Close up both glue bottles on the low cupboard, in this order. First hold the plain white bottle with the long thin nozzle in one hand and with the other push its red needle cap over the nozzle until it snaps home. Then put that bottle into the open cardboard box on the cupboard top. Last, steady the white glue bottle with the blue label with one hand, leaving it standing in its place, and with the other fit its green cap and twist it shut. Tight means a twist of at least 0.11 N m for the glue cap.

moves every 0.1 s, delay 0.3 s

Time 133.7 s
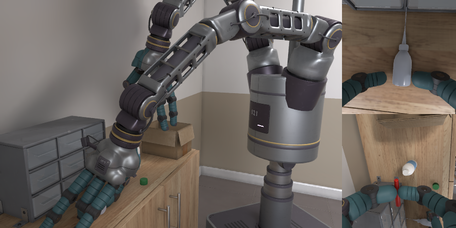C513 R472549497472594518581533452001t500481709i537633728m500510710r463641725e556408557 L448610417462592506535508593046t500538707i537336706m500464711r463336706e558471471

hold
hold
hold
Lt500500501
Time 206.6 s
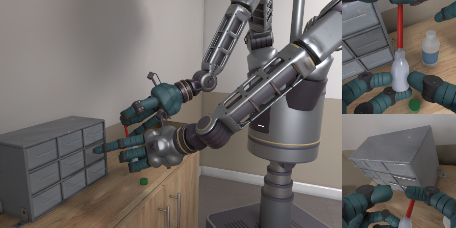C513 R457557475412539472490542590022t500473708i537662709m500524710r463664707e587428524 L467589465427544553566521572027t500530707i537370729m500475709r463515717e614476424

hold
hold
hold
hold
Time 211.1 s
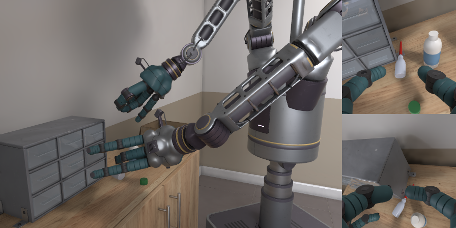C513 R451550497421560488511534593022t500473708i537662709m500524711r463664707e588412533 L466590466427545550563519575064t500553732i537336707m500461735r463336707e614476424

L491510505500491496500t500496500i500499499m500499500
L493507504500492497500t500496500i500497497m500503500r500497497
L496504503500495498500t500499500i500494495m500499500r500497497
Lt500500501
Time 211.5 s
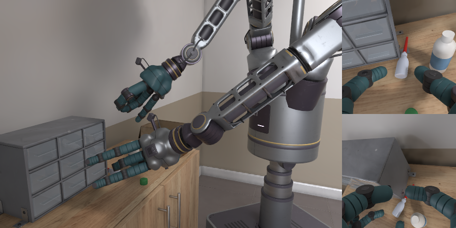C513 R451550497421560487511534593022t500473708i537662709m500524711r463664707e588412533 L461596468424550540553514584057t500547732i537342712m500462734r463340710e613480424

L500498501499499500500t500498500i500494494r500494495
Lt500497500i500496496
Lr500496496
Li500495495
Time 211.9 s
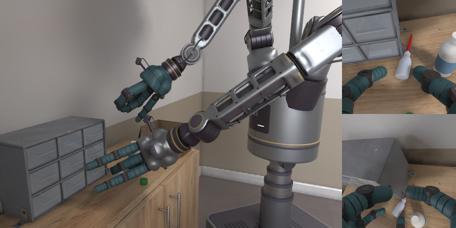C513 R451550497421560487511534593022t500473708i537662709m500524711r463664707e588412533 L459598468423553535548512587054t500545732i537338709m500462734r463340711e614483424

hold
L500498502
L499500503i500494495
L498501505
R500498502 L498502505i500496496
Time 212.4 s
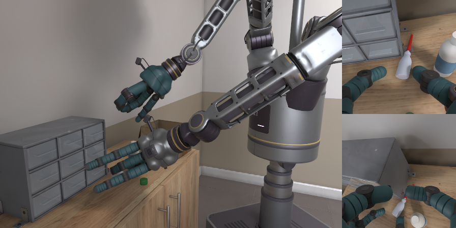C513 R451550497421560488511534593022t500473708i537662709m500524711r463664707e588412533 L459598469423553535548513587052t500542732i537340710m500461734r463336706e614484424

L497501505i500500499
L498501505i500501501
L498501505501500500500
L498502504
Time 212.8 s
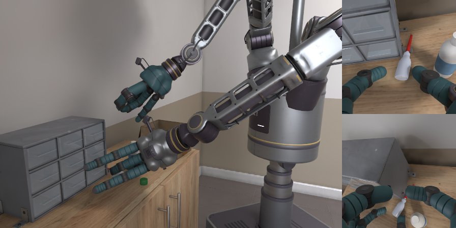C513 R451550497421560487511534593022t500473708i537662709m500524711r463664707e588412533 L459600470423553535548513587052t500542732i537335706m500461734r463336706e613485424

L498502504
L498502504
L498501504
L498502504
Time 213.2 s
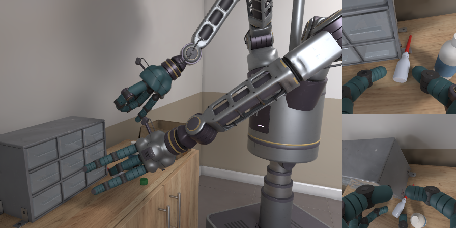C513 R451550497421560487511534593022t500473708i537662709m500524711r463664707e588412533 L457601471423552536548512587052t500542732i537335706m500461734r463336706e612487425

L499503503
L499503503
L499503503
L499503503
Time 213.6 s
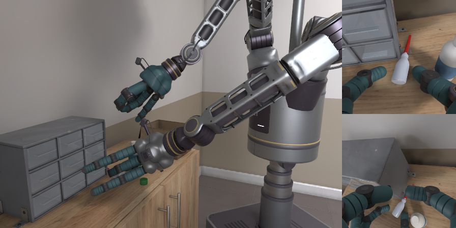C513 R451550497421560487511534593022t500473708i537662709m500524711r463664707e588412533 L456603472423552536548512587052t500542732i537336707m500461734r463336706e611489426

L500502502
L500500501
hold
L501498501
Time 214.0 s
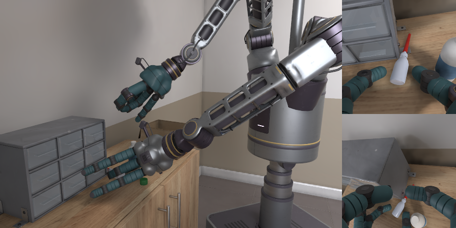C513 R451550497421560487511534593022t500473708i537662709m500524711r463664707e588412533 L455605473423552536548512587052t500542732i537336707m500461734r463336706e610491426

hold
hold
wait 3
Lt500495500m500505500
hold
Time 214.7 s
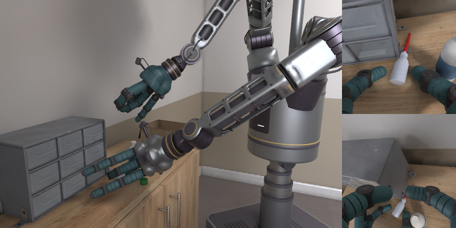C513 R451550497421560487511534593022t500473708i537662709m500524711r463664707e588412533 L455605473423552536548512587052t500542732i537336707m500461734r463336706e610491426

Lt500495500
Lt500495500m500504500
Lt500495500m500504500
Lt500495500m500504500
Lt500495500m500504500
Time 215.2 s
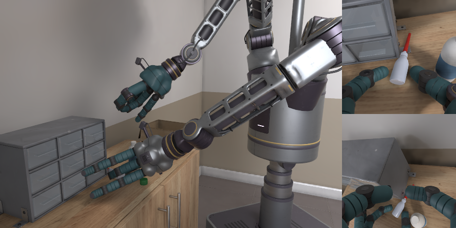C513 R451550497421560487511534593022t500473708i537662709m500524711r463664707e588412533 L455605473423552536548512587043t500537732i537336707m500466734r463336706e610491426

Lt500495500m500504500
Lt500495500m500504500
Lt500499500m500501500
Lt500498499i500502502m500504498r500504503
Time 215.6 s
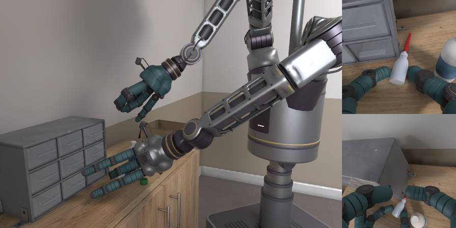C513 R451550497421560487511534593022t500473708i537662709m500524711r463664707e588412533 L455605473423552536548512587033t500531732i537336707m500471734r463336706e610491426

Lt500497498i500508507m500507497r500510508
Li500511509m500506498r500510508
Lt500495499i500512509m500506499r500510508
Lt500496499i500510508r500510507
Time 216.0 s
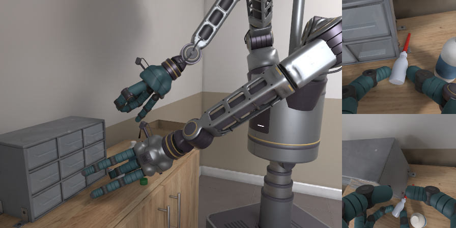C513 R451550497421560487511534593022t500473708i537662709m500524711r463664707e588412533 L455605473423552536548512587030t500530732i537337708m500472734r463338708e610491426

Li500510507r500510507
Li500511507r500511507
L502499499i500505503r500511507
L506498496i500506503r500510506
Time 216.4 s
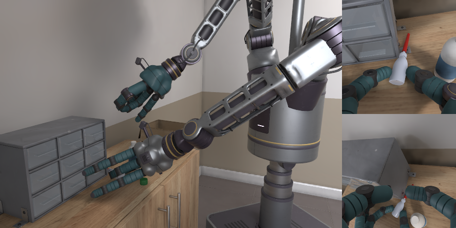C513 R451550497421560487511534593022t500473708i537662709m500524711r463664707e588412533 L455605473423552536548512587028t500529731i537350718m500473734r463351718e610491426

L511498492i500506504r500509505
L515498489
L517498487t500496499i500506503r500505503
L517499487i500502501
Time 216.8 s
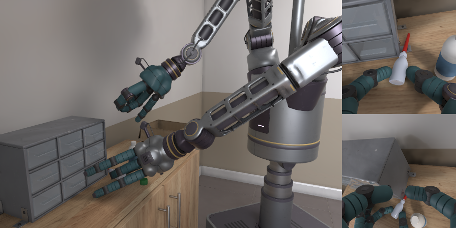C513 R451550497421560487511534593022t500473708i537662709m500524711r463664707e588412533 L457605472423553535548512587028t500529731i537360724m500473734r463363726e611491426

L516499488
L513499491i500502501
L509499494
Li500502501m500506498
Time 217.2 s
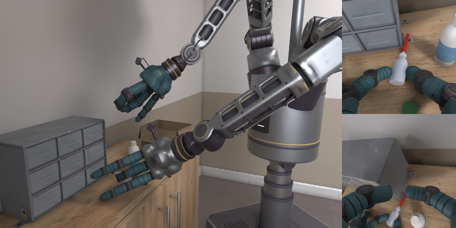C513 R451550497421560488511534593022t500473708i537662709m500524711r463664707e588412533 L463605466422552535548512587027t500529731i537366728m500473734r463368729e617489423

Li500502500
hold
hold
L501498501500500500500
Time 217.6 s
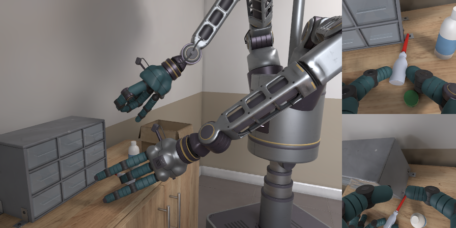C513 R451550497421560487511534593022t500473708i537662709m500524711r463664707e588412533 L466605463422552535548513587027t500529731i537368729m500474734r463368729e620488422

hold
hold
hold
L501498501500500500500
hold
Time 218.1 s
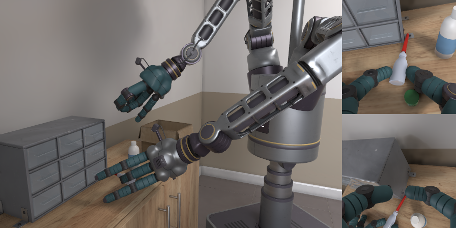C513 R451550497421560487511534593022t500473708i537662709m500524711r463664707e588412533 L467605463422552535548513587027t500529731i537369729m500474734r463368729e620488422

hold
L500498502
hold
Lt500498499m500503499
Lt500499500m500501500
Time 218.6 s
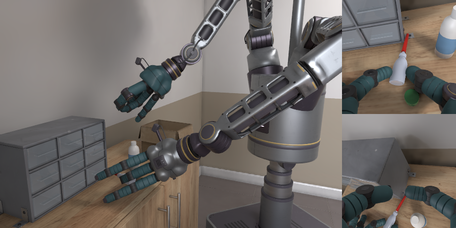C513 R451550497421560487511534593022t500473708i537662709m500524711r463664707e588412533 L467605463422552535548513587027t500529731i537369729m500474734r463369729e620488422

Lt500501500m500499500
Lt500502500m500498500
Lt500503500m500498500
Lt500503500m500497500
Lt500507500i500488493m500493500r500491495
Lt500507500i500478487r500489494
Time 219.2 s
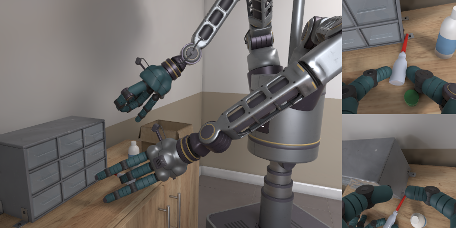C513 R451550497421560487511534593022t500473708i537662709m500524711r463664707e588412533 L466605463422552535548513587029t500530732i537369729m500472734r463369729e620488422

Li500475484r500472481
Li500480486r500478484
L501496501i500488490r500481486
L501493501501500500500i500493494r500491493
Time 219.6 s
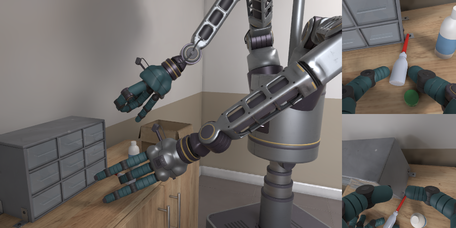C513 R451550497421560487511534593022t500473708i537662709m500524711r463664707e588412533 L466605463422552535548513587040t500535732i537359723m500467734r463362726e620488422

L501488501i500496497m500499500
L501484501i500497498r500499499
L502481501
L502482500
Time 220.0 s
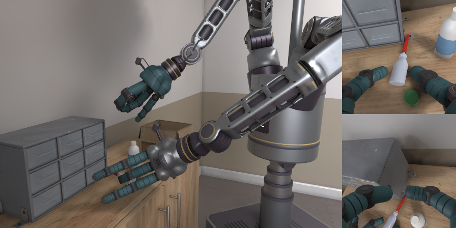C513 R451550497421560487511534593022t500473708i537662709m500524711r463664707e588412533 L467604463422552535548512587045t500538732i537339709m500465734r463337708e620487422

L502486500r500498498
L501493501500500500500r500497497
hold
hold
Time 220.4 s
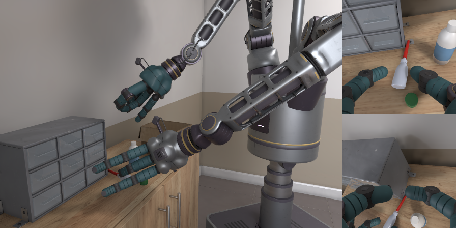C513 R451550497421560488511534593022t500473708i537662709m500524711r463664707e588412533 L467597463422552535548512587046t500538732i537336706m500464734r463338709e621482421

Lr500496496
Lt500503501m500497501
Lt500521506m500479505
Lt500546508m500451507
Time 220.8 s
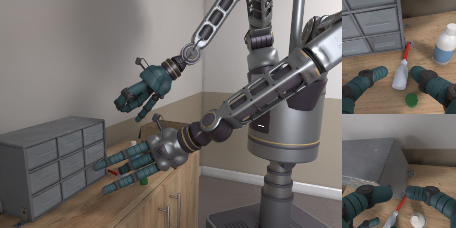C513 R451550497421560488511534593022t500473708i537662709m500524711r463664707e588412533 L467596463422552535548512587046t500538732i537336706m500464734r463339709e622480421

Lt500565502m500434501
Lt500562496m500440495
Lt500542493m500463493
Lt500522494
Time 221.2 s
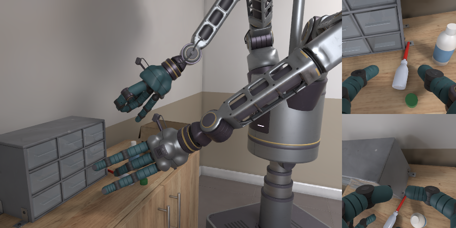C513 R451550497421560487511534593022t500473708i537662709m500524711r463664707e588412533 L467596463422552535548512587105t500565739i537336706m500432741r463339709e622480421

Lt500510496
hold
Lt500504499
Lt500502500
